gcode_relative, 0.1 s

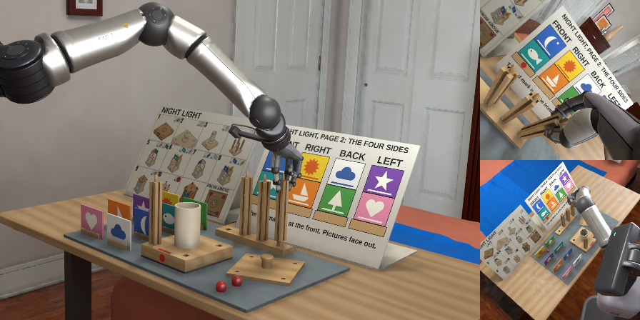R 401 -608 166, 0 1 -100, 91 -41 0, 16, tips 13 22 105, 20 51 105, 6 50 105, -8 34 51. Base. Camera -1076 -964 526, 94 29 -20, 31 -95 4

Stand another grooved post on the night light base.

G91 G1 X-9.3 Y8.1 Z7.8 A0.0 B0.0 C0.0 S1.4
